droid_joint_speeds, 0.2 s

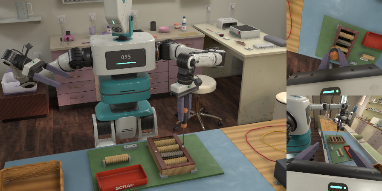R joints -39 57 79 121 -37 93 -50, 265 -317 353, 32 86 -40, 94 -32 7, 128. L joints 94 37 -79 89 93 -103 -100, 501 190 215, 0 0 -100, 46 -89 0, 30. Torso joints 378. Base. Camera 1748 -248 927, -89 18 -42, 21 98 -3

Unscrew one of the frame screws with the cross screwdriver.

[0.00, 0.02, 0.02, 0.00, 0.01, 0.00, 0.02, 0.00, -0.01, 0.03, -0.10, 0.04, 0.00, 0.11, -0.70, 1.00, -0.008, 0.000, 0.000, 0.00]
